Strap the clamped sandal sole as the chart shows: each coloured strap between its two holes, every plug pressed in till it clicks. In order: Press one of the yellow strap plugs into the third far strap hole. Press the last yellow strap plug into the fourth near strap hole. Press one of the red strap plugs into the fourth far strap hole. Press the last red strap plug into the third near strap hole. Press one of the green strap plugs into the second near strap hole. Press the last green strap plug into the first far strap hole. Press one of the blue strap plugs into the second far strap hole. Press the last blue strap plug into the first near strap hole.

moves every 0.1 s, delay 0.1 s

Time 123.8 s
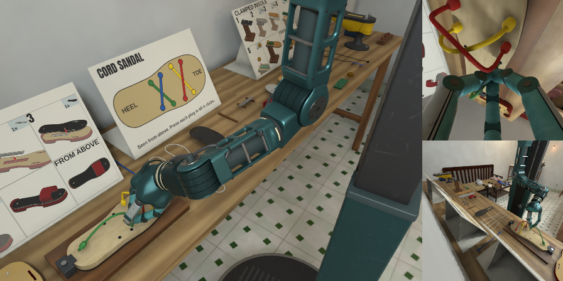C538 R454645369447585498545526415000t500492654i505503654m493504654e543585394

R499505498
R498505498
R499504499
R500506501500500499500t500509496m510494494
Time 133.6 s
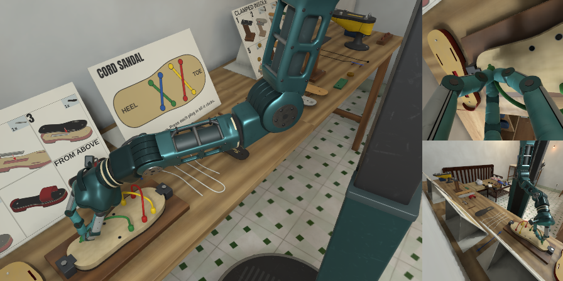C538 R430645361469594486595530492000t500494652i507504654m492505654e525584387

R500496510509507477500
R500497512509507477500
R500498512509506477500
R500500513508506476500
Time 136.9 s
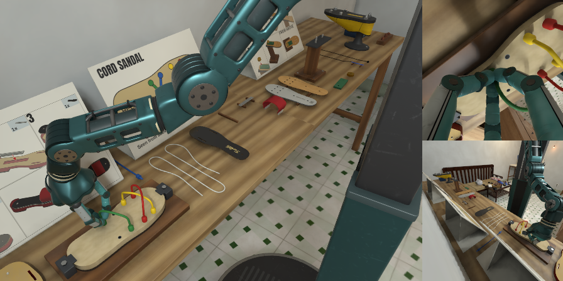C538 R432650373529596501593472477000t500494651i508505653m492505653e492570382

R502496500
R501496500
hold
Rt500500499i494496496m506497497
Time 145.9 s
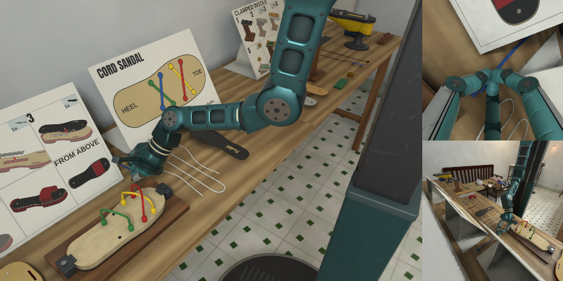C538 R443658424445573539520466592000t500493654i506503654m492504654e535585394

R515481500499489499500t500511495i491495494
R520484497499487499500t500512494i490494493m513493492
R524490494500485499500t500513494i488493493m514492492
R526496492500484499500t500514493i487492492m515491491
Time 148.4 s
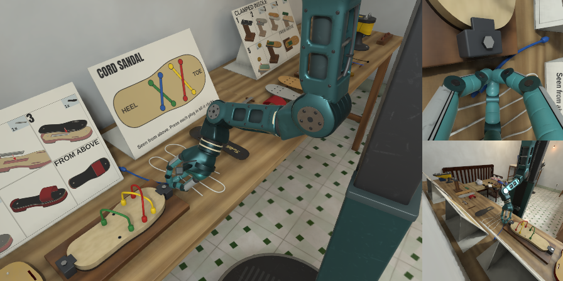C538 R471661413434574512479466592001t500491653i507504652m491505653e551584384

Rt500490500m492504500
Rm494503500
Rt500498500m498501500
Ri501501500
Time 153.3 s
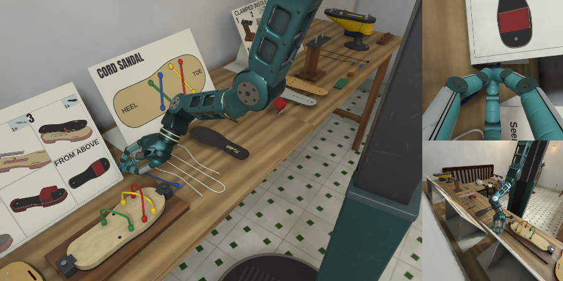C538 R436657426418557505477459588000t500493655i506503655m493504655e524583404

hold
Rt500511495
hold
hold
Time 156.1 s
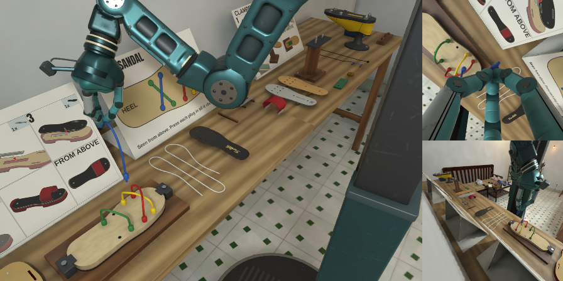C538 R437600399488599504538501593000t500493655i505503654m493504655e504577400

R499499469485517485500
R499502466485518488500
R500506465484519491500
R502515465483520494500
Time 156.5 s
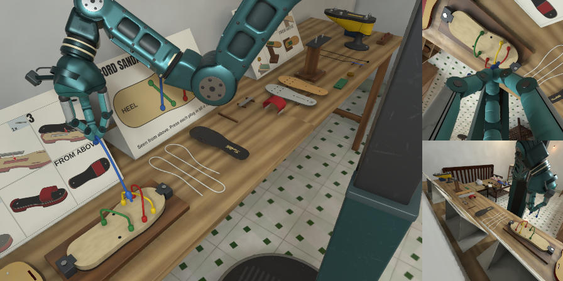C538 R437600384507598481562510578000t500493655i505503654m494504655e502576398

R503525470483520496500
R502538486483520498500
R502549503483519499500
R502553515485514500500
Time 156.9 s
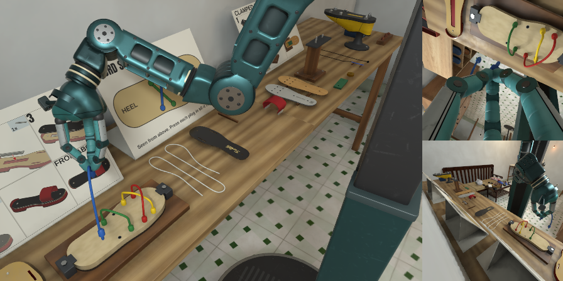C538 R437613373504589455583522551000t500493655i505503654m494504655e514581397

R501553518488509501500
R500548516493505501500
R500541513
R500532510t500515492i483490489m517490489
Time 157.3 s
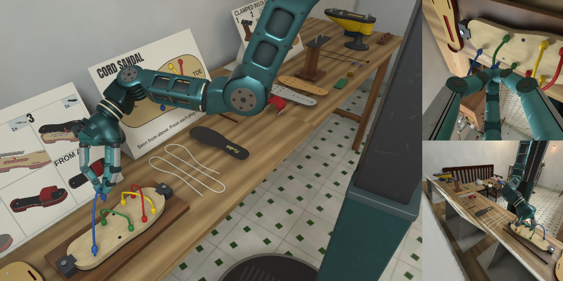C538 R438632379498581442588529537000t500493655i505503654m494504655e517582400

R500524508t500516491i482490488m518490488
R500517505i481489488m519489488
R500511504t500513493i485491491m515491491
R500505502t500510495i489494494m511494494
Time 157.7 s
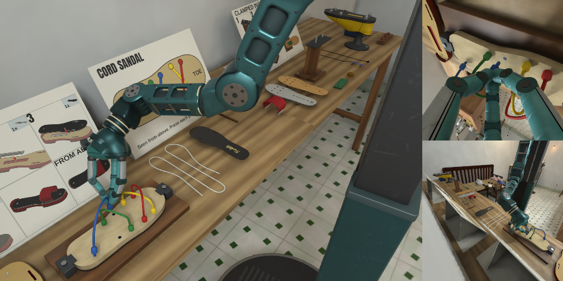C538 R437644383498581442588529537000t500493655i506503655m494504655e513580402

hold
hold
hold
hold
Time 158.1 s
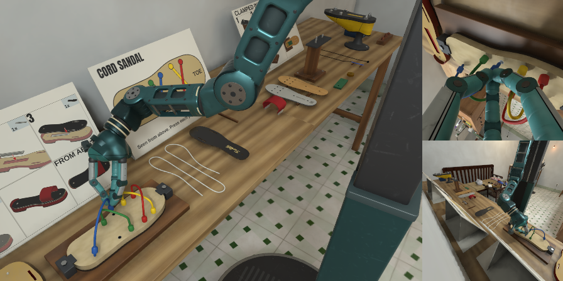C538 R437645383497582442588529537000t500493655i506503655m493504655e513580402

hold
hold
hold
hold
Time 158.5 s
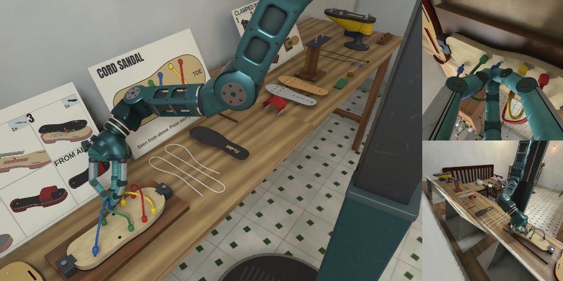C538 R438645383497582442588529537000t500493655i506503655m493504655e513580402

hold
hold
hold
hold
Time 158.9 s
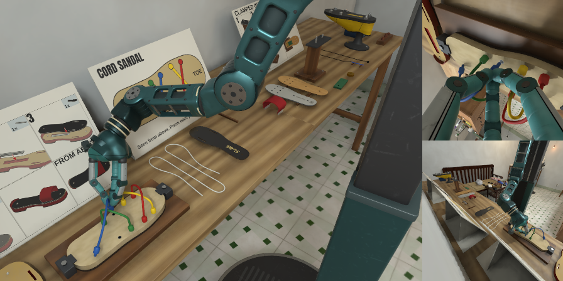C538 R438645383497582442588529537000t500493655i506503655m493504655e513580402

hold
hold
hold
hold
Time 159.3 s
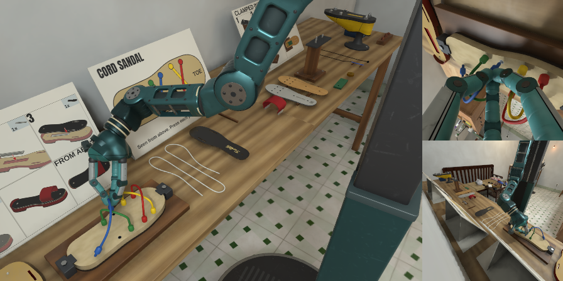C538 R438645383497582442588529537000t500493655i506503655m493504655e513580402

hold
hold
hold
hold
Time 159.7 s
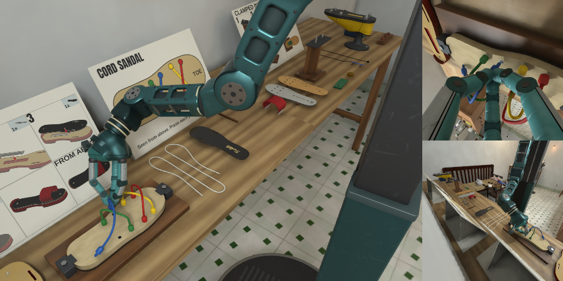C538 R438645383497582442588529537000t500493655i506503655m493504655e513580402

hold
hold
R501503500
R502505500
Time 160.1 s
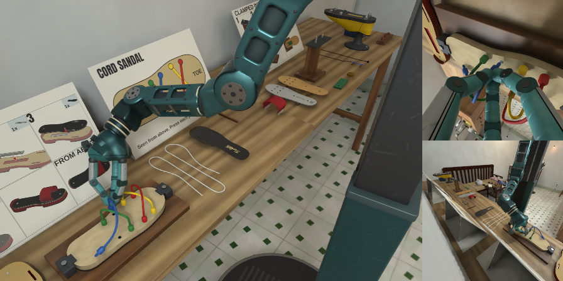C538 R438645383497582442588529537000t500493655i506503655m493504655e513580402

R502505499
R502505498
R502505497
R501505499
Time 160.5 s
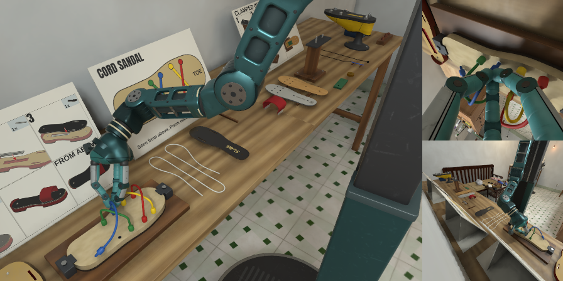C538 R438647382497582442588529537000t500493655i506503655m493504655e513580402

R500506500502500500500t500511495i488493493m512493493
R499507502504500499500
R499509501507500499500
R499510500510500499500t500511494i487493492
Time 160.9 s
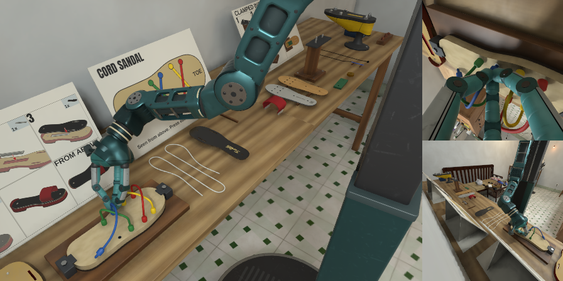C538 R438649383497583444588528538000t500493655i506503655m494504655e512580402

R500511499510500499500t500512494i486492492m514492492
R500512499508500499500t500511495i488493493m513493493
R500510500505500500500
hold
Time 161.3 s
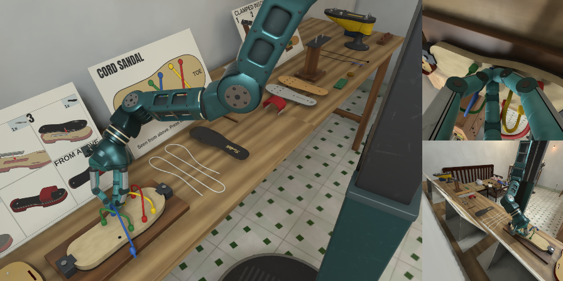C538 R438650383498589454588523541000t500493655i506503655m493504655e514580400

hold
hold
hold
hold
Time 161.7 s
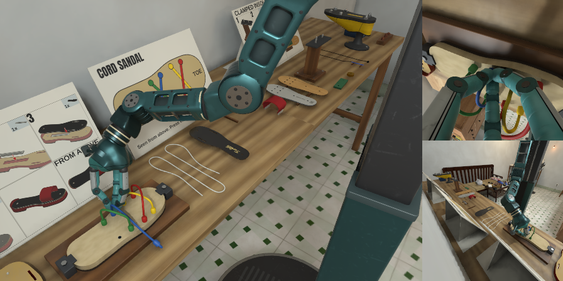C538 R438650383497589455588524541000t500493655i506503655m492504655e514581400

hold
hold
hold
R501503499
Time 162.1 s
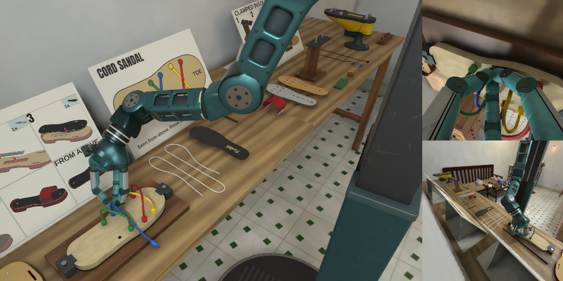C538 R438650383497589454588524541000t500493655i506503655m492504655e514581400

R501497499
R500496498
R500497499m512493493
Rt500505496i493496495m507496495
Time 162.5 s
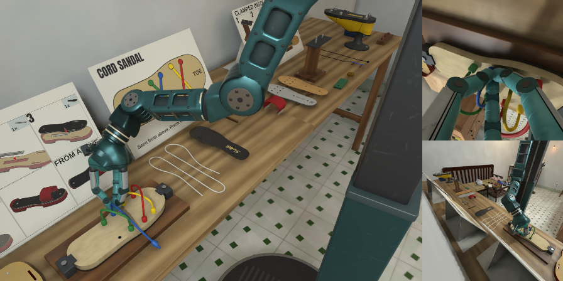C538 R438650383498590456588522542000t500494655i506504655m493504655e516581399

R500497499t500496497i502501497m498501497
Rt500488499i509505498m491505498
Rt500489498i509505498m490506498
Rt500490500m492504500
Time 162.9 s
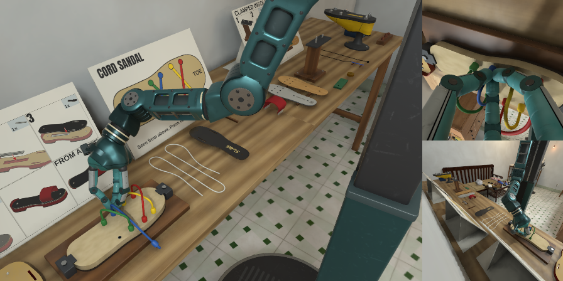C538 R438649383498590456588522542003t500489653i508505653m492505653e516581399

Rt500497499
hold
Rt500501500
hold
hold
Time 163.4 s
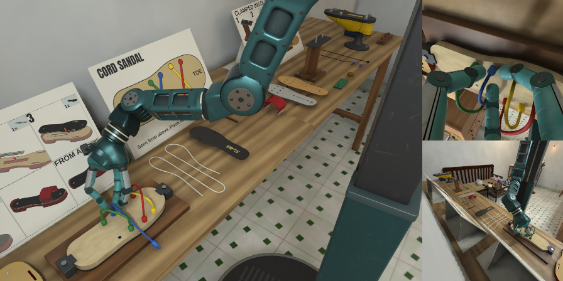C538 R438649383498590456588522542020t500481652i516509652m484509652e516581399

R500500501
R500499501
R500498502
R500495502
R500488501
R501480500
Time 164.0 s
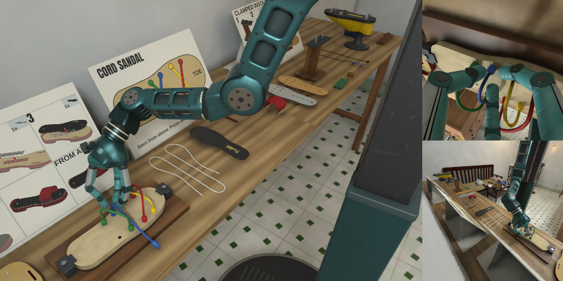C538 R438647384498590456588522542020t500481652i516509652m484509652e516581399

R502472499501496501500
R503468497503491503500
R507475494504484506500
R511486491505479507500
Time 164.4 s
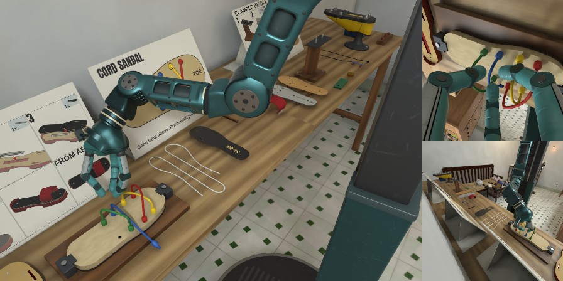C538 R439636383498591458585524548020t500481652i516509652m484509652e518582398

R512492489506476508500
R512495489505475508500
R512497490505476508500
R512498492505476509500
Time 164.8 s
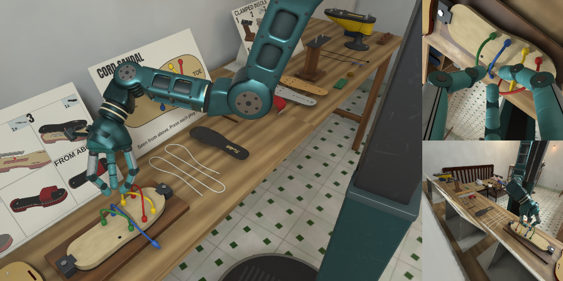C538 R445632379500594467556527578020t500481652i516509652m484509652e519582397

R512499492505477510500
R511500491505477511500
R511500492505477511500
R511500492505477511500
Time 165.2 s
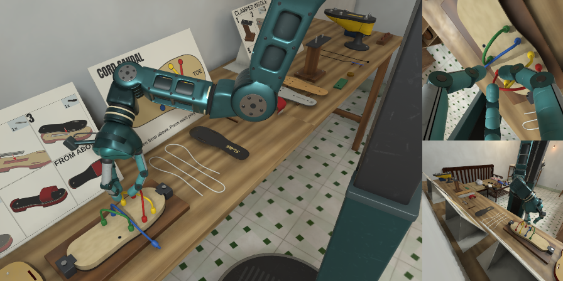C538 R449631375495596474520526594020t500481652i516509652m484509652e521583395

R511500492505478511500
R511500492506478511500
R512501492506477510500
R512502491506477510500
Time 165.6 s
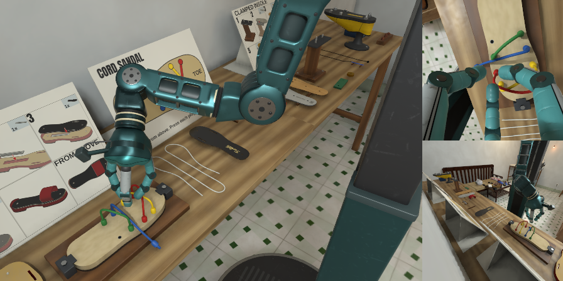C538 R454631372486597479483518597020t500481652i516509652m484509652e525584394

R511502491507477511500
R512503491507477511500
R513505491507478510500
R513507491507479510500
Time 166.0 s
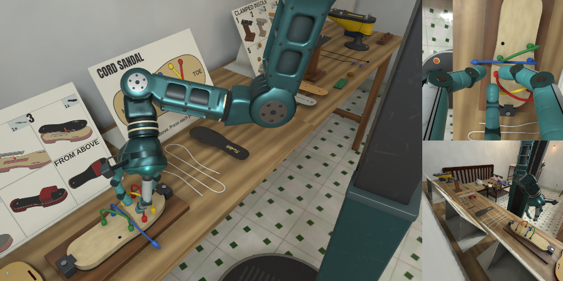C538 R459632368478596483452505588020t500481652i516509652m484509652e529584392

R511515493508480505500
R507524494509483498500
R501531496508490488500
R497532498508496481500
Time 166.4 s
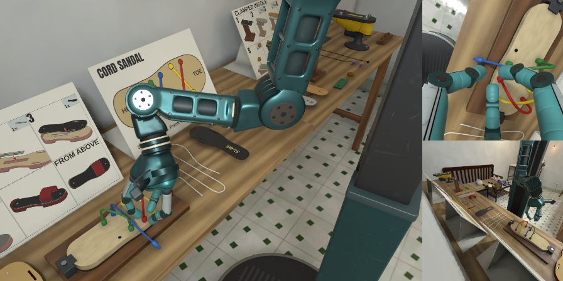C538 R463639365475596487428491569020t500481652i516509652m484509652e530585391

R496525499507499481500
R497515499505500484500
R499508499504500488500
R500504500503500492500
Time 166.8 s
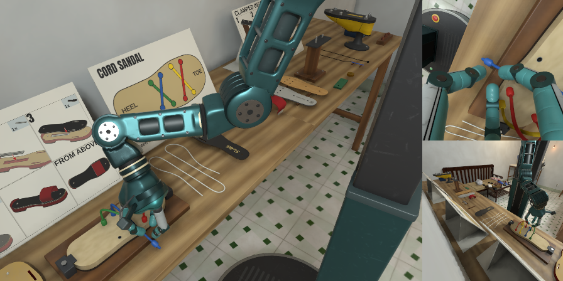C538 R463650365502600496425504566020t500481652i516509652m484509652e513581388

hold
hold
hold
R499506499500502502500
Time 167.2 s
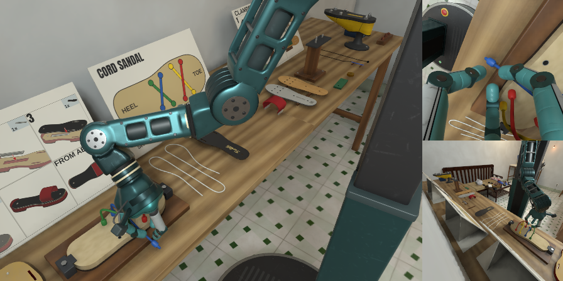C538 R463651365509600499425507566020t500481652i516509652m484509652e508579387

R498512499499503504500
R499514499499502504500
R500511500
R501507500
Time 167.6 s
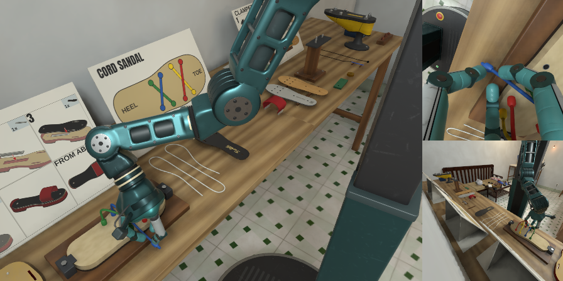C538 R462655364505600498427505568020t500481652i516509652m484509652e509579387

hold
hold
Rt500502500i498499500m502499500
R500500500t500505500i496498500m504498500
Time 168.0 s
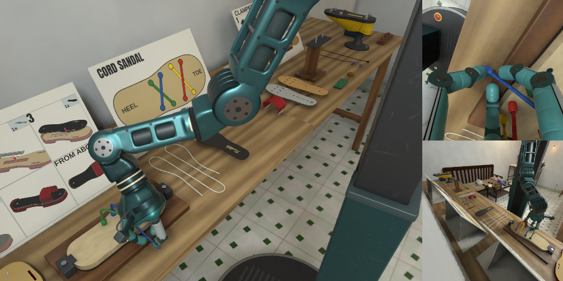C538 R462657364504600498427505568020t500482652i515509652m484509653e509579387

Rm504497500
Rt500505500i496498500m505497500
Rt500505500i496498500m505497500
Rt500505500i496498500m505497500
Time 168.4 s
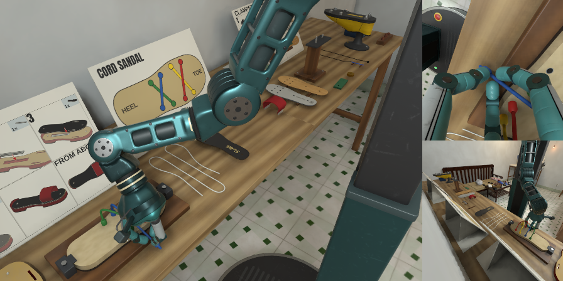C538 R462657364504600498427505568010t500487652i512507652m489506653e509579387

Rt500505500i496498500m505497500
Rt500505500i495497500m506497499
Rt500505500i494497499m507496499
R500501500t500505500i493496499m508496498
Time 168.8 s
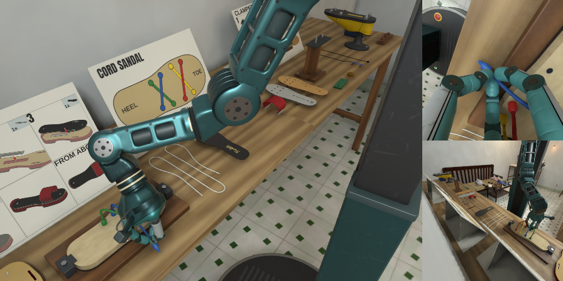C538 R462657364504600498427505568002t500494653i510506654m491505655e509579387

Rt500506500i497498498m508495498
R500501500t500504498i492495496m509495495
Rt500509495i486492492m515491491
Rt500513492i480489488m520488487
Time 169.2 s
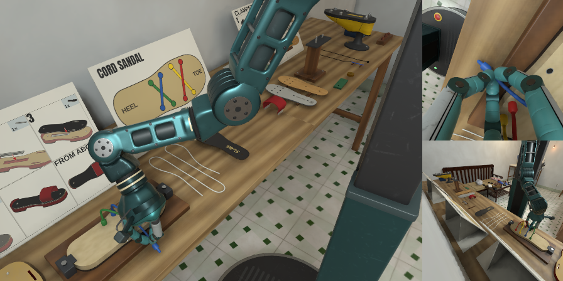C538 R462657364504600498427504568000t500495654i509505655m492505655e508579387

Rm521488487
Ri481489488
hold
hold
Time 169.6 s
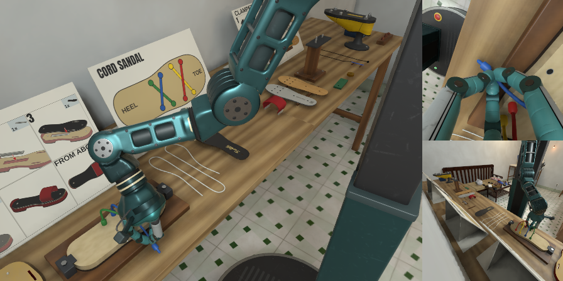C538 R462658364504600498427505568000t500496653i508505654m493504655e508579387

R499492500500501501500
R497483501501503502500
R496477501504509506500
R497474500506515511500
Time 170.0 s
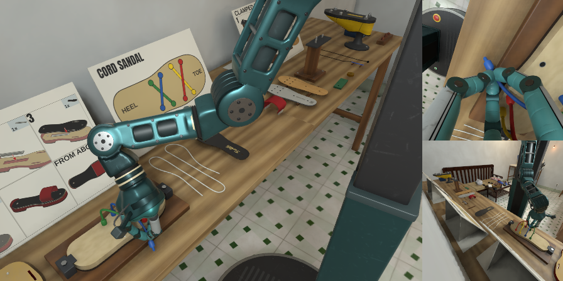C538 R461651365500600501432500573000t500496653i508505654m493504655e513581388

R497474498508518513500
R496476498509520513500
R494479497509520512500
R490483496510519511500
